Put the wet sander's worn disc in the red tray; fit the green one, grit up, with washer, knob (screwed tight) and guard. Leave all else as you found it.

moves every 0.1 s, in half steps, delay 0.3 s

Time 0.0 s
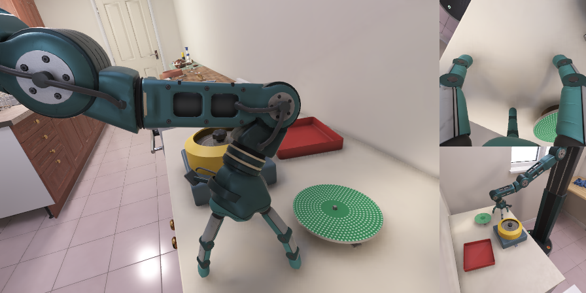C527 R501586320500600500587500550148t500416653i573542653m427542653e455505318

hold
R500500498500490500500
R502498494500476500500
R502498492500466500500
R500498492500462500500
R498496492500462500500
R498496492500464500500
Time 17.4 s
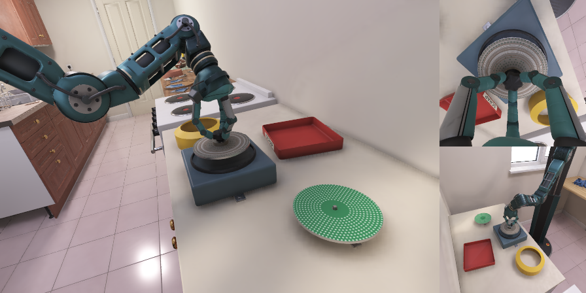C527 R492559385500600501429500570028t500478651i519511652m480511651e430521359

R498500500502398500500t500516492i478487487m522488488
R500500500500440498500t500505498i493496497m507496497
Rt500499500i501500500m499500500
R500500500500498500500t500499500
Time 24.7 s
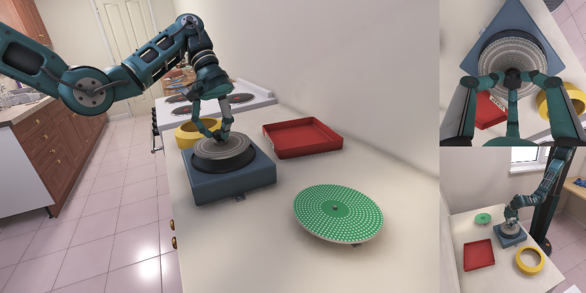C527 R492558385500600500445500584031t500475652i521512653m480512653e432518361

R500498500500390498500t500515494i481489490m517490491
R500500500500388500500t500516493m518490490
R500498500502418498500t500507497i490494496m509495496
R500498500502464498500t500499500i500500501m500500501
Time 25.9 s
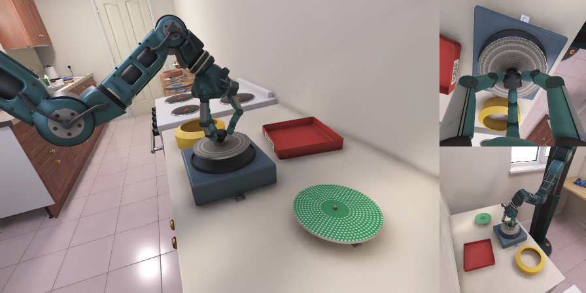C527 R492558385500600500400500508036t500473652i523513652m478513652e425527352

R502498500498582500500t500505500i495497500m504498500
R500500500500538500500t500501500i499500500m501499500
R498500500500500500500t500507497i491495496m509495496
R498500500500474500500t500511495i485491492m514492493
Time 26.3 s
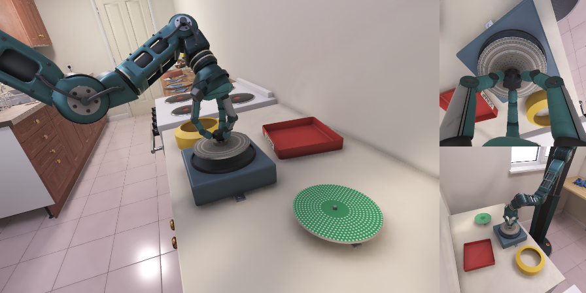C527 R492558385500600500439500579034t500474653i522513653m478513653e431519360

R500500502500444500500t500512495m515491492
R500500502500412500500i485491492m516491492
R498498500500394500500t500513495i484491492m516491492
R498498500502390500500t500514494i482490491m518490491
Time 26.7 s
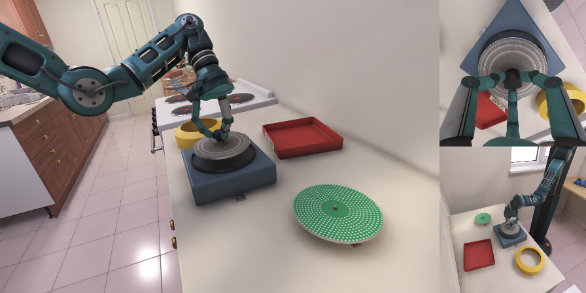C527 R492558385500600500445500584031t500476652i520512652m480512652e432518361

R500500500502388500500t500516493i480489490m520489490
R498498500500388500500t500515493i481489490m519489490
R500498500500418498500t500507497i491495496m509495496
R500498500502464498500t500499500i501500500m499500500
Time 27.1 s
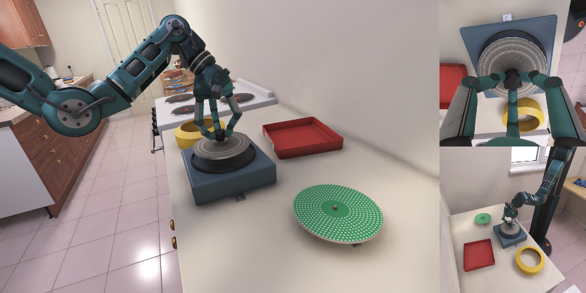C527 R492558385499600500404499526030t500477652i520512652m480511652e426525354

R500498500502502500500
R500500500500524500500t500498500i501501500m499501500
R500500500500554500500t500498500i501501500m499501500
R498500500500586502500t500497500i502501500m497502500
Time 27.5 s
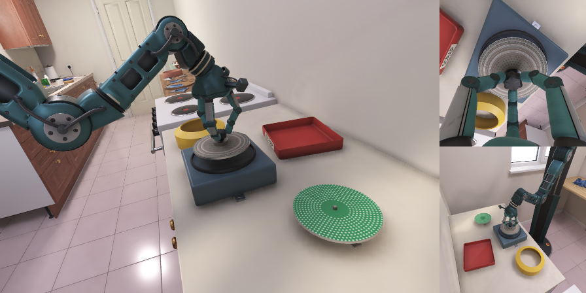C527 R492558385500600500405500469031t500476652i521512652m480512652e424528349

R500500502500606502500t500497500i503502500
R500500502498612500500t500501500i500500501m500500501
R500500502498612500500t500505500i496498500m504498500
R502500502500610500500t500505500
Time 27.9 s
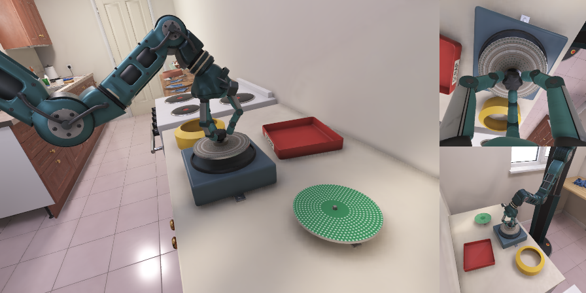C527 R492558385500600500400500508036t500473652i523513652m477513652e425527352

R502498500500582498500t500499500i495497500m505497500
R500498498498538500500i499500500m505497500
R498500500t500504499i495497498m504498498
R500500500500502500500t500511497i489494495m510494495
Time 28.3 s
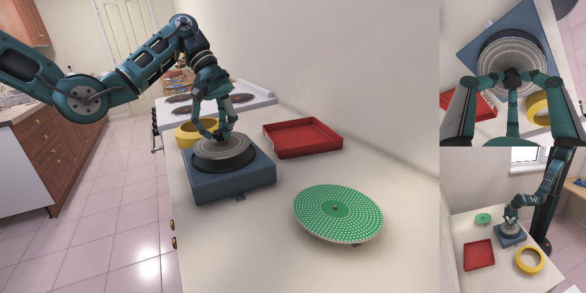C527 R492558385500600501438499579033t500475653i521512653m479512653e431519360

Rt500515495i484490492m516491491
Rt500512495
hold
hold
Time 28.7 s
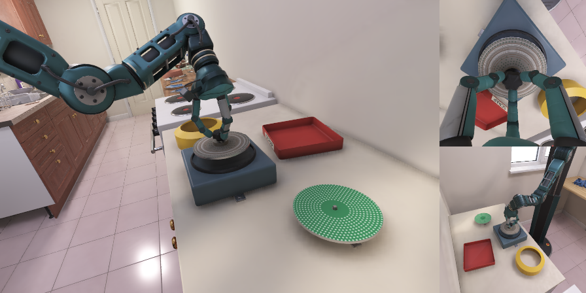C527 R492558385500600500453500588031t500475653i521512653m480512653e433517362

R500500500500482500500
R500498500500462500500m515492493
R500498500500432500500
R500500500500404500500
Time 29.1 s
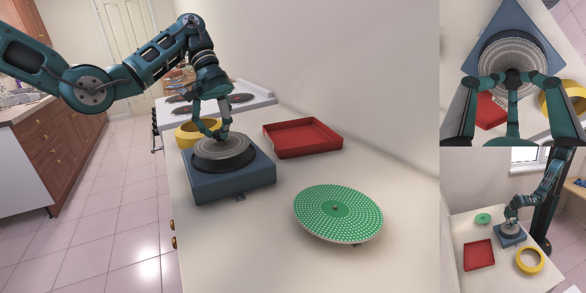C527 R492558385500600500452500588030t500477652i520512653m480511652e433517362

R500500500502390500500
R500500500502388500500t500512495i484492492m516492492
R500500500500390500500t500514494i482490490m518491491
R500500500500398498500t500511496i485492493m514492493
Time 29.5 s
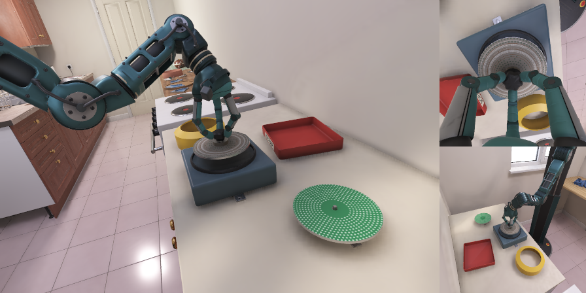C527 R492558385500600500412500547030t500476652i520512653m480511652e428523358

R500500500500436498500t500504499i495497498m505497498
Rt500499500i501500500m499500500
R500500500500512500500t500498500i501501500m499501500
R500500500500536500500t500498500i502501500m499501500
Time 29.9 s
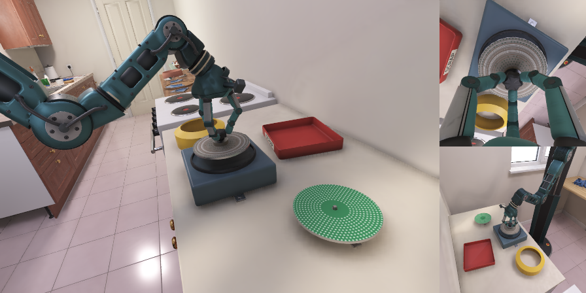C527 R492558385500600500404500473030t500477652i520512652m480511652e424528350

R500500500500568502500t500498500i502501500m498501500
R498500502500596502500t500496500i504502500m496502500
R500500502500608500500
R500500502500612500500t500504500i496498500m503498500
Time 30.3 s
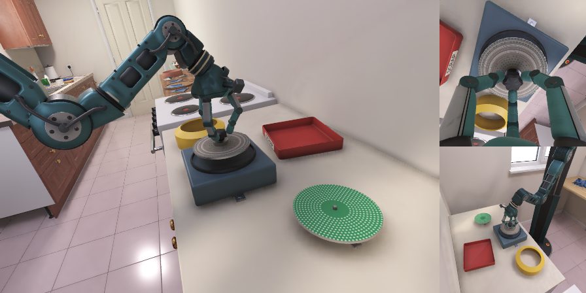C527 R492558385500600500401500488035t500474653i522513653m478513653e424528350

R500500500498612500500t500505500
R502500500498604500500t500505500m505497500
R502500500498564500500t500500499i494497500m505497500
Rt500505498i494497497m505497497
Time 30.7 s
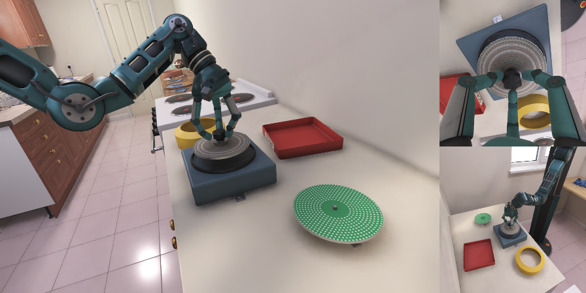C527 R492558385500600501423499563037t500473653i523513653m477514653e428523357

R500498500500488500500t500511496i486492493m513493494
R500500500502464500500t500517493i479488488m520489489
R500498500502432500500t500517493i479487488m521488488
R500498500500402500500
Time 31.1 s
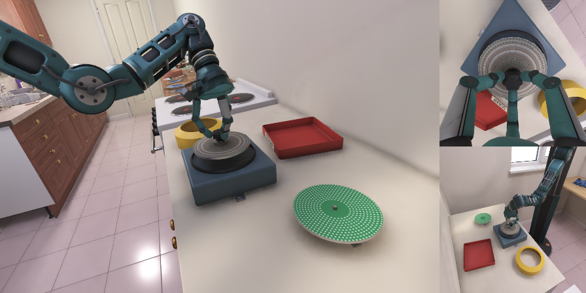C527 R492558385500600500451500587032t500475652i521512653m479512653e433517362

R500498500500390498500
R500498500502388498500m520489489
R500498500502390500500
R500498500500396500500t500512495i484490491m515491492
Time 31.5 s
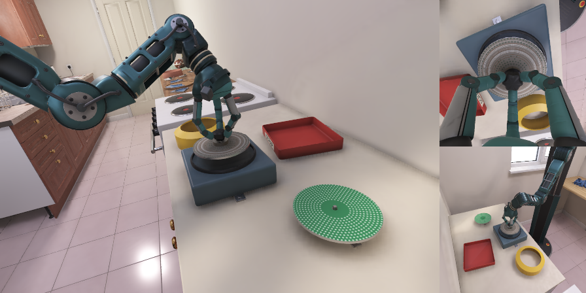C527 R492558385499600500412500547030t500476652i520512653m480511652e429523358

R500498500500436498500t500504499i494497498m505497498
Rt500499500i501500500m499500500
R500498500500512500500t500498500
R500500502500536502500t500498500i501501500m499501500
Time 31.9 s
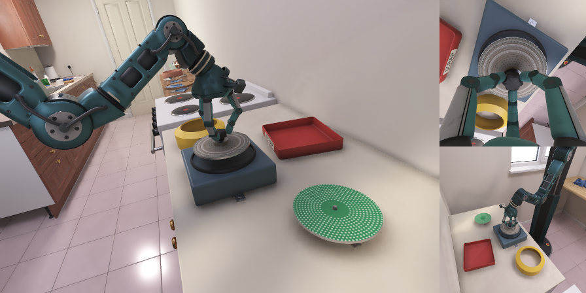C527 R492558385500600500404500473030t500476652i520512653m480512652e424528350

R500500500500568502500t500498500i502501500m499501500
R498500500500596500500t500496500i503502500m497502500
R500500500500608500500t500498500i504502500
R500500502500610500500t500503500i496498499m503498500
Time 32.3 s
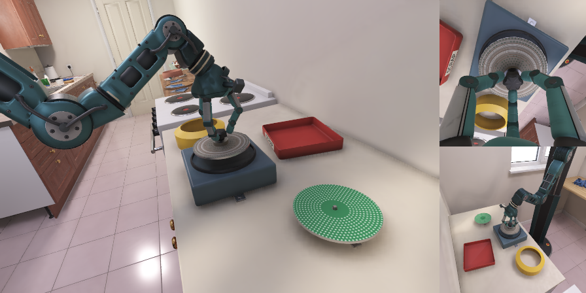C527 R492558385500600500401500488035t500474652i522513653m478513653e424528350

R500500502498610500500t500505500i494497499m505497500
R500500500498604500500t500505500
R502500500498566500500t500500499i495497500
Rt500504498i495497498m506496497
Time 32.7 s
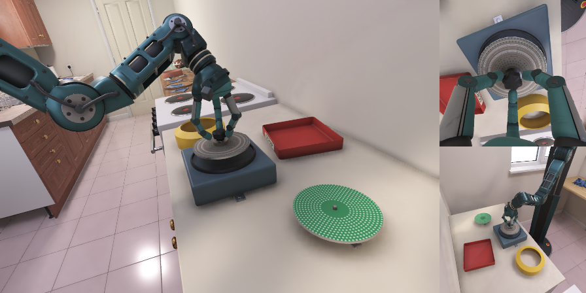C527 R492558385500600501422500563037t500473652i523513653m477513653e428523357

R500498500500488500500t500510496i487493494m514492493
R500500500502464500500t500516494i480489489m520488489
R500500500502430500500t500511496i486492492m515491492
R500498500500402500500i486492493
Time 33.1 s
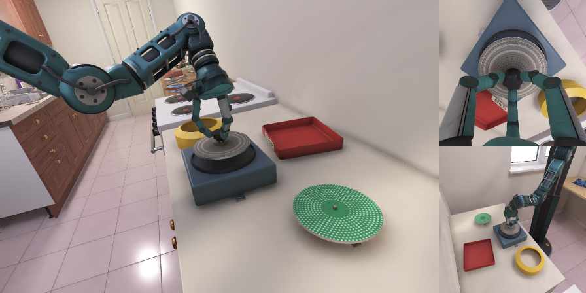C527 R492558385500600500452500587032t500475652i521512653m480512653e433517362

R500498500500390500500
R500500500500390500500t500512495i484491491m517491491
R500500500502390500500t500513494i482490490m518490490
R500498500502396500500t500511496i485492493m515492493
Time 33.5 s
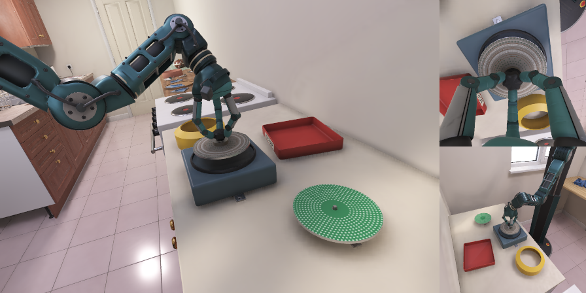C527 R492558385500600500417500556030t500476652i520512652m480511652e428523357

R500498500500436498500t500504499i495497498m505497498
R500500500500480498500t500499500i501500500m499500500
R500500500500512500500t500498500i501501500m499501500
R500500500500534502500t500498500i501501500m499501500
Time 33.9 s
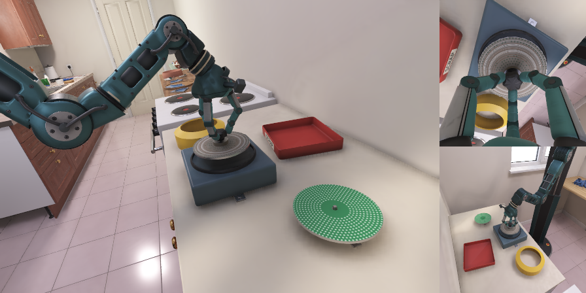C527 R492558385500600500404500473030t500477652i520512652m480511652e425528350

R500500500500568502500t500498500i502501500m498501500
R500500500500596500500t500496500i503502500m497502500
R500500502500608500500
R500500502500610500500t500502501i497498500m504498500
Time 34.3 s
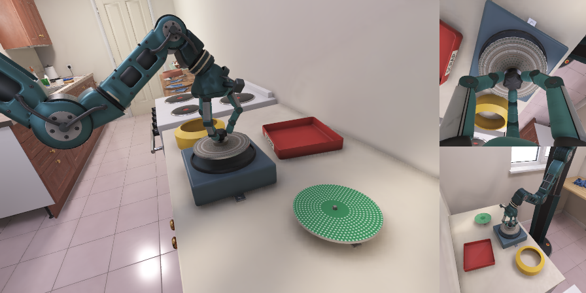C527 R492558385500600500401500487034t500474652i522513653m478513653e424528350

R500500502498612500500i495497500
R500500500498604500500t500504500m505497499
R502498500498566500500t500506500i495497500
R502498500500522500500t500504498i496497498m505497498
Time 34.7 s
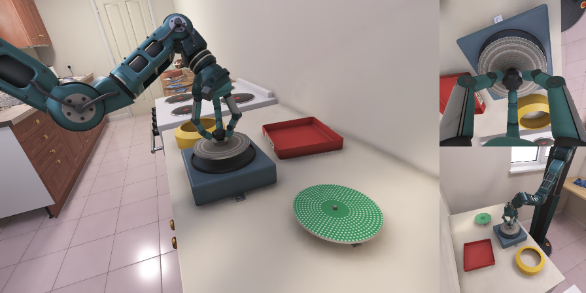C527 R492558385500600501422499563037t500472653i523513653m478513653e428523357

R500498500500488500500t500510496i487493494m513493494
R500500500500464500500t500512494i483490491m517490492
R500500500500430500500i484491492m516491492
R500498500502402500500
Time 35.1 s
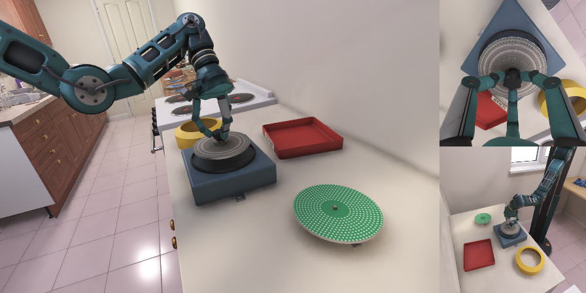C527 R492558385500600500451500587032t500475653i521512653m480512653e433517362

R500498500502390500500
R500498498500388498500t500513495i483490491m517491492
R500498500500388498500t500514494i481489489m519489490
R500498500500398500500t500512495i484491492m515491492
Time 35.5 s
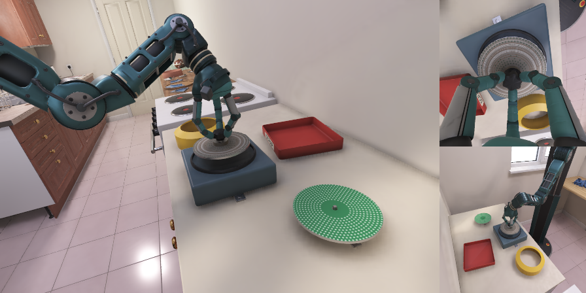C527 R492558385499600500412499547030t500476652i520512653m481511652e429523358

R502498500500436500500t500504499i495497498m505497498
R502498500502480498500t500499500i501500500m499500500
R500498500502512498500t500498500i501501500m499501500
R500500500500534500500t500498500i501501500m499501500
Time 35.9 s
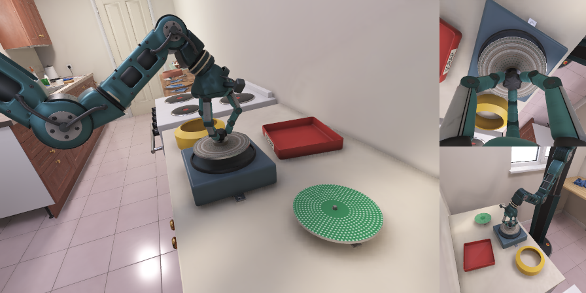C527 R492558385500600499404499473030t500476652i520511652m481511652e424528350

R500500500498568502500t500498500i502501500m498501500
R500502500500598502500t500496500i504503500m495503500
R500502502500610500500t500496500m495503499
R500500502498610500500t500503500i496498499m504498499
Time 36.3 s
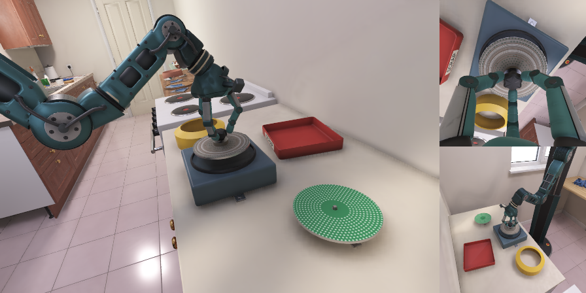C527 R492558385500600500401500487035t500474652i522513653m478513653e424528349

R500498502498610500500m505497500
R500500500500604500500t500505500m504498500
R502500500500566500500i495497500m504498500
R500500500498524500500t500504498i496498498m504498498
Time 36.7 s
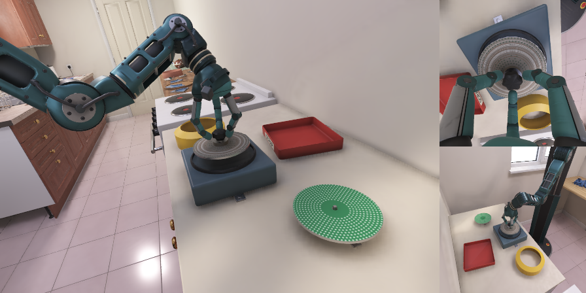C527 R492558385500600500422500563038t500472652i524514653m477514652e428523357

R500498500500504500500t500509497i489494495m512493495
Rt500512495i485491492m515491492
Ri486492493
Ri486492493
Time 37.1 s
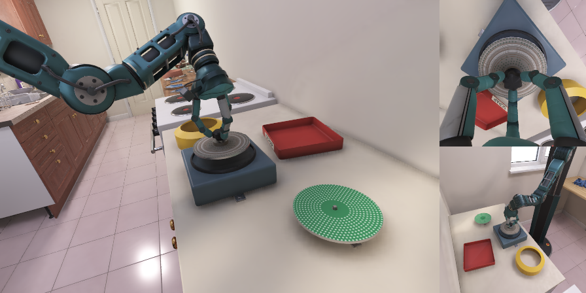C527 R492558385500600500453500588032t500475652i521512653m479512653e433517362

R500498500500496500500i485492493m515491493
R500498500500484500500i485491492m515491492
R500498500500464500500t500511495i484491492m516491492
R500498500500432500500t500512495
R500498500500404500500m517491492
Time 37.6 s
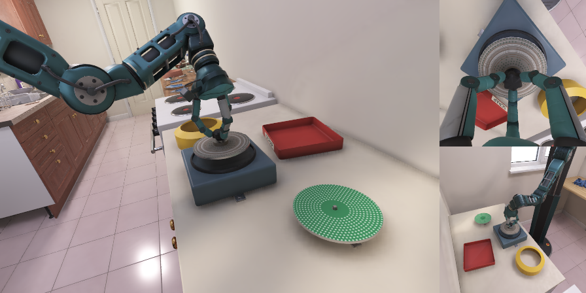C527 R492558385500600500452500588030t500476652i520512652m480511652e433517362

R500498500502392500500i483491491m517491491
R500498500502388498500t500513494i482490490m518490490
R500498500500388498500t500515493i480489489m520489489
R500498500500396498500t500511496i485492493m515492493
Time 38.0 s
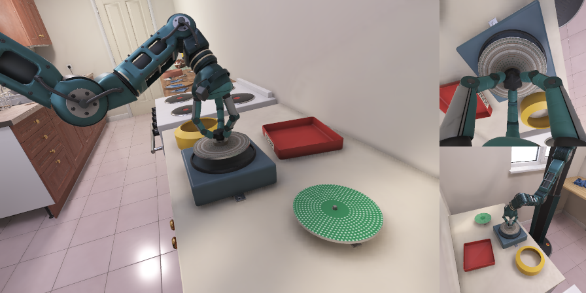C527 R492558385499600500417500556030t500476652i520512652m480511652e429522358

R500498500500436500500t500504499i495497498m505497498
R500498500502480500500t500499500i501500500m499500500
R500498500502512500500t500499500i501501500m499501500
R500500500500534500500t500498500i501501500m499501500
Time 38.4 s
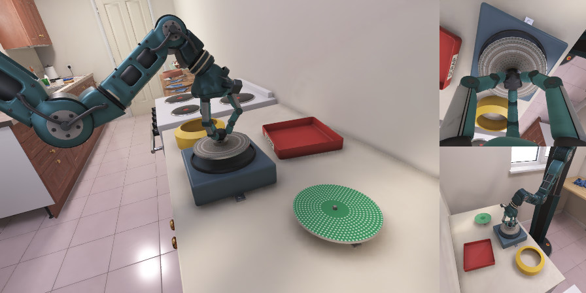C527 R492558385500600499402500479030t500477652i520511652m480511652e424528350

R500500500498568502500t500497500i502501500m498501500
R498502500500596502500t500497500i503501500m497502500
R500500502500608500500
R500500502498610500500t500503500i497498500m503498500
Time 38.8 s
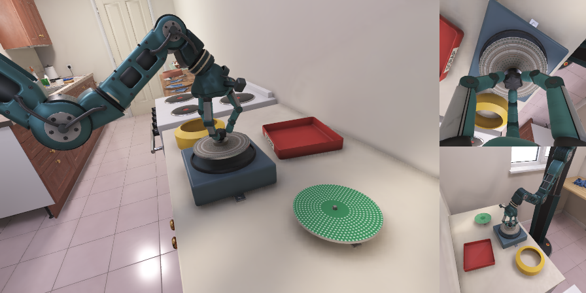C527 R492558385500600500402500481034t500475652i522513652m478513653e424528350

R500500502498612500500t500504500
R500500500498604500500t500504500
R502500500498566500500t500499500i496497500m505497500
R500500500500522500500t500503499i497498498m504498498
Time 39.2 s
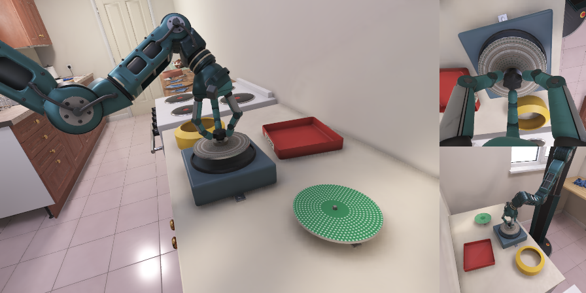C527 R492558385500600500416499554038t500472652i524514652m476514653e428523357

R500498500500488500500t500508497i489494495m511494495
R500500500500464500500t500514495i483490491m516491491
R500500500500432500500t500511496i485492493m515491492
R498498500502402500500
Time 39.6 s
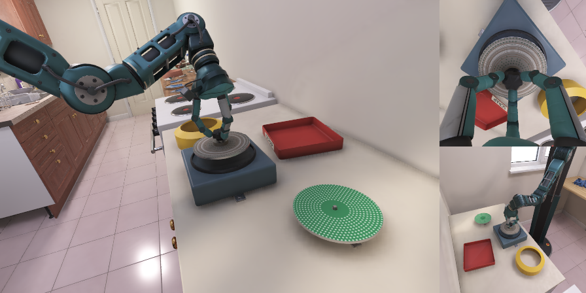C527 R492558385500600500453500588033t500474652i521512653m480512653e433517362

R498498500502390500500m514492493
R500498500500390500500t500512495i483491492m516491492
R500498500500388498500t500514494i482490490m518490490
R500498500502396498500t500511496i485492493m515492493
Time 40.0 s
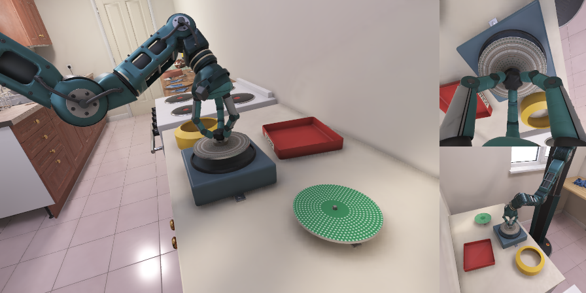C527 R492558385499600500417499556030t500476652i520512652m481511652e429523358

R500498500502436498500t500503499i495497498m505497498
R500498500500480500500t500499500i501500500m499500500
R500500500500512500500t500498500i501501500m499501500
R500500500500534500500t500498500i502501500m499501500
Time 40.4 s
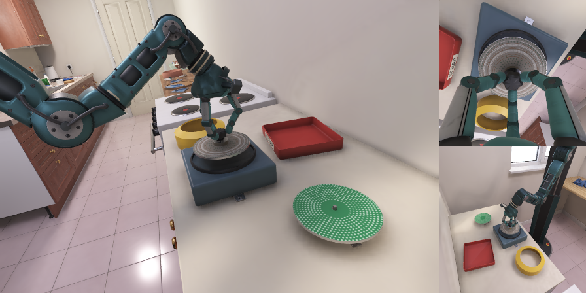C527 R492558385500600500402500479030t500477652i520512652m481511652e424528350

R500500500500566502500t500498500m498501500
R500500500500596502500t500496500i503502500m497502500
R500500500498610500500
R500500502498612500500t500503500i497498500m503498500
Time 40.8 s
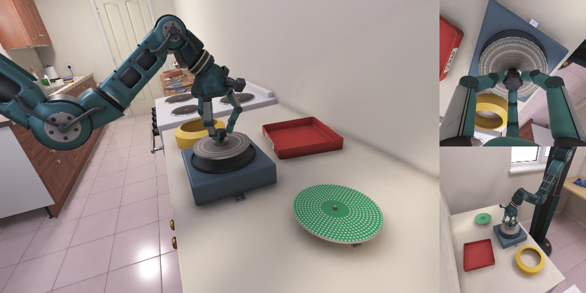C527 R492558385500600500402500481034t500474652i522513653m478513653e424528350

R500500502500610500500
R500500500500604500500
R502500500498566500500t500500501i495497500m505497500
Rt500504499i495497498m505497498
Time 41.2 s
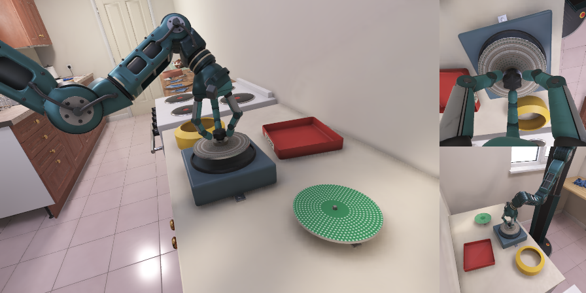C527 R492558385499600500416499555039t500471652i524514653m476514653e428523357

R500498500500488500500t500510496i487493494m513493494
R500500500500464500500t500516493i480488489m519489489
R500500500500430500500t500512495i485491492m514492492
R500498500502402500500t500511496i486492493m514492493
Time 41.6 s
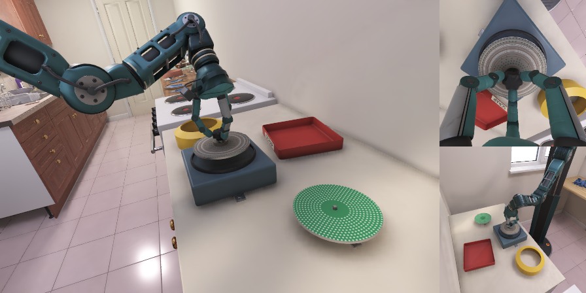C527 R492558385500600500453500588033t500474653i521512653m480512653e434517362

R500498500502390500500
R500498500500390498500t500512495i484490492m515491492
R500498500500390498500t500514494i482489490m517490491
R500498500502396500500t500511495i485491492m514492493
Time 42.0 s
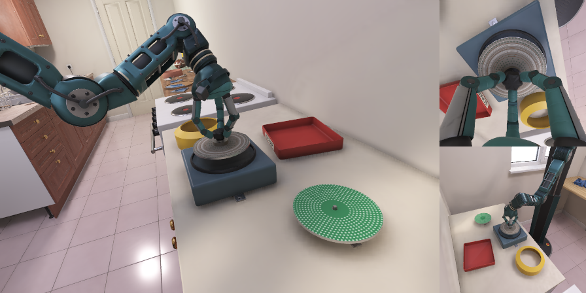C527 R492558385499600500417499556030t500476652i520512652m481511652e429522358

R500498500502434500500t500504499i495497498m505497498
R500498500500480498500t500499500i501500500m499500500
R500498500500512500500t500498500i501501500m499501500
R500500502500534500500t500498500i502501500m499501500
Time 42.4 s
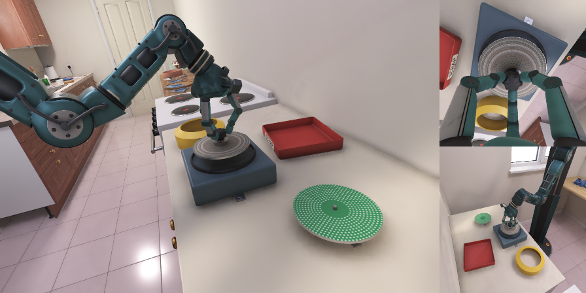C527 R492558385500600500402499479030t500476652i520512652m480511652e424528350

R500500500500568502500t500498500m498501500
R500500500500596502500t500496500i503502500m497502500
R500500500500608500500t500497500
R500502502498612500500t500503500i497498500m503498500
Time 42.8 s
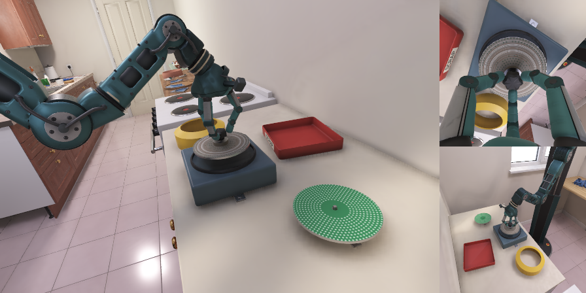C527 R492558385500600500402500481035t500474652i523513653m478513653e424528350

R500500502498612500500i495497500m505497500
R500498500498604500500t500505500
R502500500500564500500t500499500i495497500m505497500
R502500500t500504498i495497497m506497497
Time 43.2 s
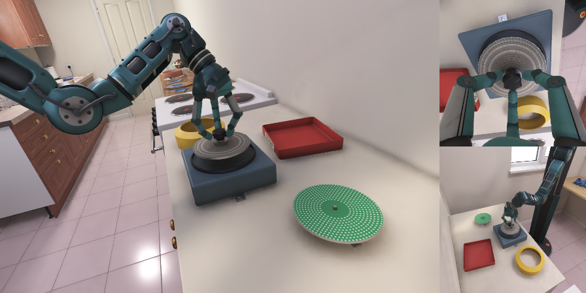C527 R492558385499600500416499554040t500471652i524514653m476514653e428523357

R500498500500488500500t500510496i487493493m512493493
R500500500500464500500t500513495i483490491m516491491
R500498500500432500500t500511496i485492493m515491492
R500498500500404500500m514492493
